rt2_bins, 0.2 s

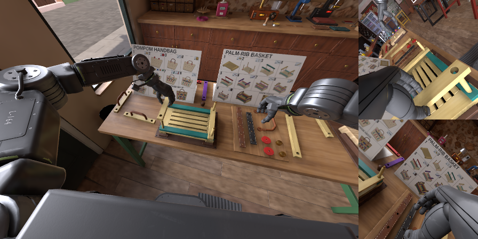R 442 -279 212, 0 1 -100, 100 -8 0, 38, tips 12 14 104, 18 65 106, 3 65 105, -11 65 102, -24 67 92. L 531 114 146, 0 0 -100, 13 99 0, 22, tips 12 -21 105, 18 -55 106, 3 -56 105, -11 -56 102, -23 -52 92. Base. Camera 127 7 569, 59 6 -80, 10 -99 0

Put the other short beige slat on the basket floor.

0 128 128 128 128 128 128 136 128 128 128 128 128 128 128 128 128 128 128 128 128 128 128 128 127 121 128 128 128 233 128 128 128 128 128 128 128 128 128 128 128 128 128 128 128 128 128 128
